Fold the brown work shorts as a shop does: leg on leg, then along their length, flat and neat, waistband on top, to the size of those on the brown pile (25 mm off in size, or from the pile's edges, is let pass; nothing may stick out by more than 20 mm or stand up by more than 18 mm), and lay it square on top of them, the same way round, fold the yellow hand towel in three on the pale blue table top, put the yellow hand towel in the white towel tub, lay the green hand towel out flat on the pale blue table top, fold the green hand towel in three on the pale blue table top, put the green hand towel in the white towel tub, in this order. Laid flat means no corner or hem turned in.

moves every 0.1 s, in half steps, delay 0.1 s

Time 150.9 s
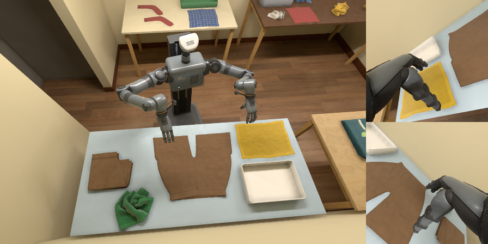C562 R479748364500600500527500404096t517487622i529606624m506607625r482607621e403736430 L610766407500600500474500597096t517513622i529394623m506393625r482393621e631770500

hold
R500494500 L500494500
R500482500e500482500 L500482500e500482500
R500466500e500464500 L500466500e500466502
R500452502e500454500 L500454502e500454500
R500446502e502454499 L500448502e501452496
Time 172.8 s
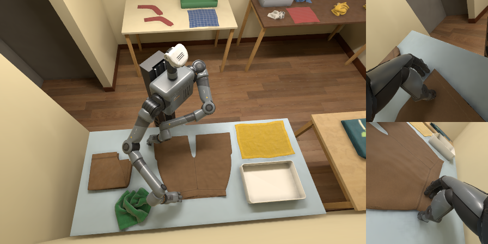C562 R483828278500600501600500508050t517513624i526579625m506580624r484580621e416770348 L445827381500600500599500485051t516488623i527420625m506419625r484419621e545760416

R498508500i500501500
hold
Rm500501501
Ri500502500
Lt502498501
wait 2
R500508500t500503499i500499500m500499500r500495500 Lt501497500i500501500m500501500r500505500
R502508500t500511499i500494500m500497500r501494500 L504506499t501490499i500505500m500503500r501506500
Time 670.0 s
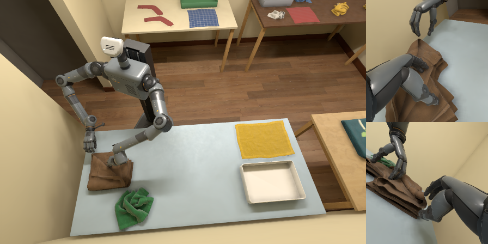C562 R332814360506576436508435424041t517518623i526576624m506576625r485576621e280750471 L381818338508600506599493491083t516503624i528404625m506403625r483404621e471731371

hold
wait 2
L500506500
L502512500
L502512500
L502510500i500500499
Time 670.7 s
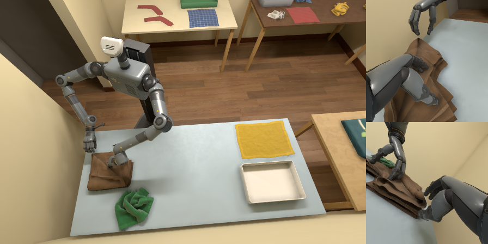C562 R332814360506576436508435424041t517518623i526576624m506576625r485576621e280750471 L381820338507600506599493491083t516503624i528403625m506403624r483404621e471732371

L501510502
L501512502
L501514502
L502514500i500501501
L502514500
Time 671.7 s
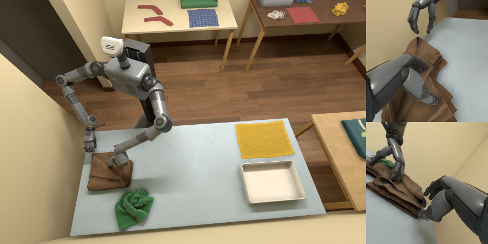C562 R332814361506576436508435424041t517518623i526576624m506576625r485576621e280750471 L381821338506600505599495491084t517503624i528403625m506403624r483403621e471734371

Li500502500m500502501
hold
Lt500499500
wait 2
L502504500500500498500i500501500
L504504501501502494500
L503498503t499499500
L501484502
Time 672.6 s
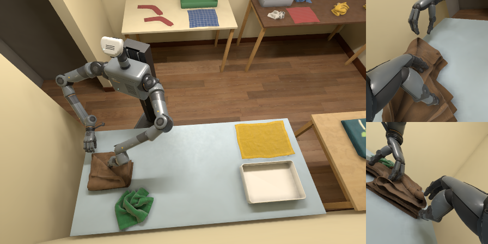C562 R332814361506576436508435424041t517518623i526576624m506576625r485576621e280750471 L381821338506600505599494491083t517503624i528404625m506403625r483403621e471733371

L501476502
L502470500
L506468499t500501500r500501500
L510468500i500499500m500499499
L516472502
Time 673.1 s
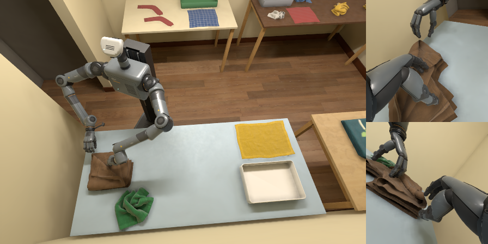C562 R332814360506576436508435424041t517518623i526576624m506576625r485576621e280750471 L382814338508600505599493490082t516503624i528405625m506405625r483403621e474729372

L518474502
L516480502
L510488500
L504494499
L500498500
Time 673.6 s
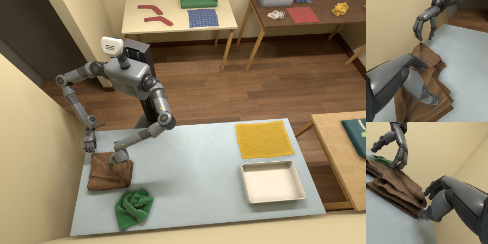C562 R332814360506576436508435424041t517518623i526576624m506576625r485576621e280750471 L386809339508600505599493490083t516503623i528404625m506403624r483404621e477727373

hold
hold
L498498500500496500500t500499500e498494500
L493494496500494502500t500498500i500502500m500502500r500501500e496490499
L488488491500490502500t501495501
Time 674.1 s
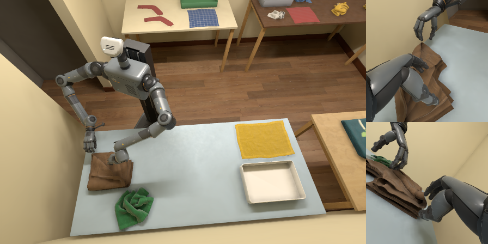C562 R332814360506576436508435424041t517518623i526576624m506576625r485576621e280750471 L385808338507600505599493493082t516502624i528404625m506404624r483404621e477726373

L482486488498486501500t500498500i500502500m500502500r500502500
L473480483497482503500t500496500i500502500m500502500r500503500
L468476480497476503500t500488501i500507501m500504501r500505500
L462476477495472503500t500497500i500504500m500504500
L458478476495472505500t500496500i500503500r500505500
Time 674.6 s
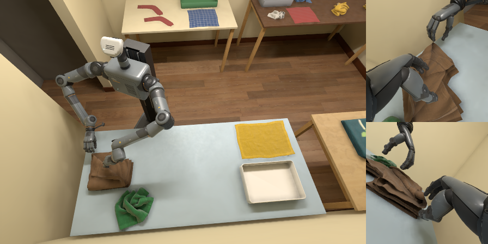C562 R332814360506576436508435424041t517518623i526576624m506576625r485576621e280750471 L377803333504600504599495512067t517493624i527410625m506409625r483409621e474723372

L459482474495472505500t501487499i500508500m500505499
L459486472495472505500t500499499i500503499m500504500r500504500e469486493
L457492474495472505500t500501500i500501500m500502501r500503500
L455496473497472503500t500495499i500505499m500505500r500504500
L455500473500470502500t500501500i500502500m500502500r500502500
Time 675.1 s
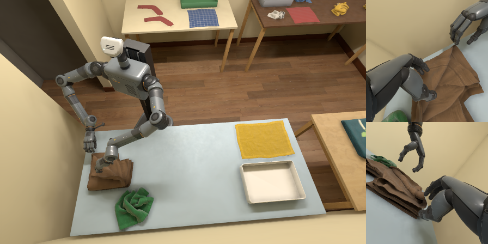C562 R332814360506576436508435424041t517518623i526576624m506576625r485576621e281750471 L365800326500600501592500538058t517489624i527415625m506414625r484415621e465720370

L453498471500470500500t500497500i500502500r500504500
L453500471498470500500t500502500i500501500m500503500
L452500468498472500500t500499500i500503500m500503500
L453500471500472502500t500498500i500502500m500501500r500502500e445510498
L455498471500474502500t500489499i500506500m500502500r500503500
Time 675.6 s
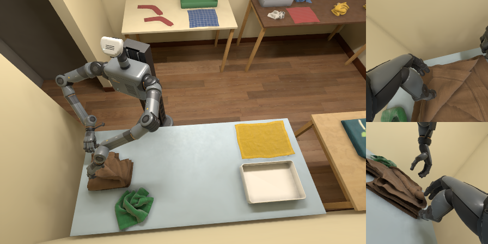C562 R332814360506576436508435424041t517518623i526576624m506576625r485576621e280750471 L352800318500600501578499562052t517487624i527420625m506418624r484419621e450724368

L463500475498478500500t499500500i500501500m500501500
L472500481498482500500t500494500i500505500m500504500
L480500487500488500500t500504500i500499500
L489500493500494500500
L495500497i500498500
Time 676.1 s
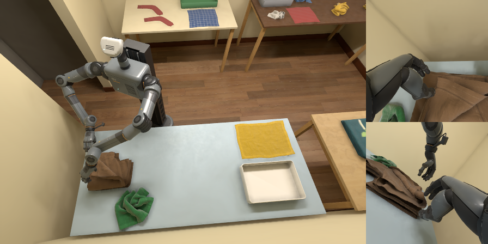C562 R332814360506576436508435424041t517518623i526576624m506576625r485576621e280750471 L345799313500600501569499573045t517484623i526422625m506421625r485421621e441726369

Lt500501500
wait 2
L500500500500498500500
L500500502500496500500t500499500r500501500
L498502501500496500500t500495500i500502500m500501500
L493504503500494500500t500498500m500502500r500502500
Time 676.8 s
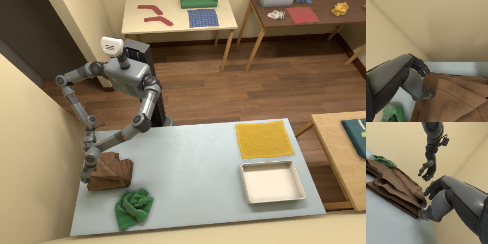C562 R332814360506576436508435424041t517518623i526576624m506576625r485576621e280750471 L345800313500600500567500574046t517484623i526422625m506422625r485421621e440726369

L491506502500490500500t500496500i500503500
L491510502500488500500t500500501m500502500r500502500
L493512503500488502500t500496500i500502500m500501500
L495516503498490501500t500500499m500502500r500502500
L495518503498490500500t500500499r500502500
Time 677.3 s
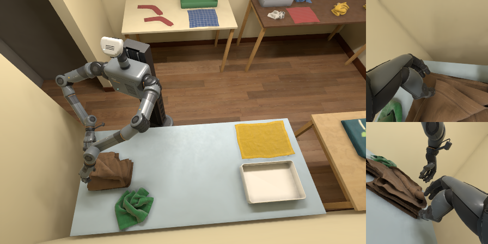C562 R332814360506576436508435424041t517518623i526576624m506576625r485576621e280750471 L343802313499600500560500580039t517480624i526425625m506424624r485424621e438729369

L495518503500488500500t500501500i500501500m500502500r500502500
L496518501500488500500t500497500i500502500m500501500r500502500
L498522500500490500500t500499500m500502500r500502500
L500524500500492500500t500497500i500502500
L500526500t501492499i500505499m500503499e487512501
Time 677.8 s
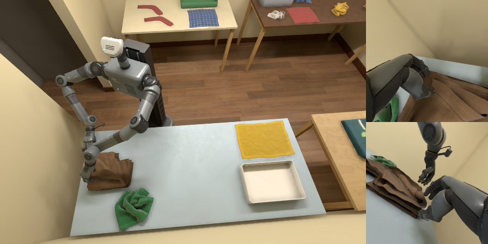C562 R332814360506576436508435424041t517518623i526576624m506576625r485576621e280750471 L342808314500600500551500586035t517479623i526427625m506427624r485427621e435733370

L500526502t500499500i500501500m500501500e491510502
L500524502t500502500i500499500e495508503
L500516500m500499501e496512501
L500510500e498506501
L500506500e498500501
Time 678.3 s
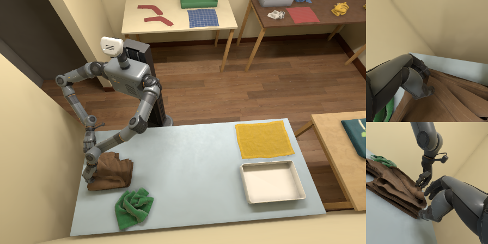C562 R332814360506576436508435424041t517518623i526576624m506576625r485576621e280750471 L342814314500600500550500586033t517478623i526428624m506428625r485427621e433735370

L500500500e500502500
hold
hold
Lt500498501i500502501m500502500r500502500
L501500502t500498500i500501500r501506500
Lt500493499i500503499m500503499r501506500
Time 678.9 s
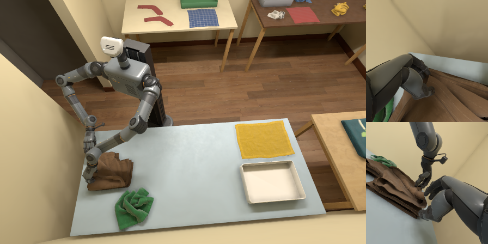C562 R332814360506576436508435424041t517518623i526576624m506576625r485576621e280750471 L342814314500600500550500586032t517478624i526429625m506428625r485428621e433735370

L501500502t500496500i500505500m500505500r500503500
Lt500499500i500501500m500501500r500503500
L501500502t500497500i500503500m500501500r500503500
Lt500498500i500503500m500504500
L501500502t500499500i500501500m500501500r500503500
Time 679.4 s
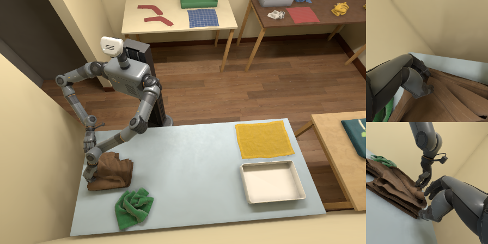C562 R332814360506576436508435424041t517518623i526576624m506576625r485576621e280750471 L342814314500600500550500586024t517472623i525433624m506432625r486435621e434735370

Lt500496499i500503499m500502499r500503500
L501498502t500497500i500504500m500504500r500504500
L501498502r500505500
L501500502t500499501i500503501m500504501r500505500
Lt500498501i500504500m500505500r500505500
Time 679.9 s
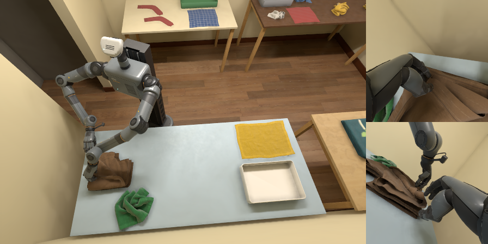C562 R332814360506576436508435424041t517518623i526576624m506576625r485576621e280750471 L342814315500600500551500586015t517469623i525437625m506437625r486441621e434735370

Lt500497500i500505500m500506500r500505500
Lt500495500i499506500m500506500r500505500
Lt500495500i500505500m500506500r500505500
Lt500496500i499506500m500506500r500505500
Lt500495500i499506500m500506500r500505500
